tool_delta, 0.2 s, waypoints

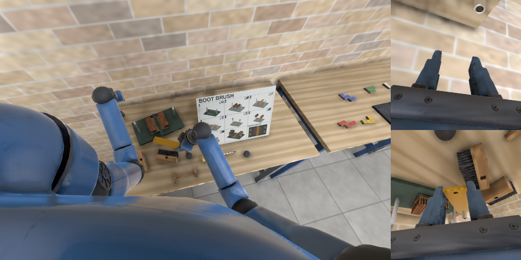R -74 718 333, -44 88 15, -32 -1 -95, 35. L -414 631 559, -25 77 59, -92 1 -39, 46. Base. Head 17 59. Camera 839, 0 86 51, 100 0 0

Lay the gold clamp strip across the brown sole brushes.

R449475507513499520466 L500501500500500500500 B500500500
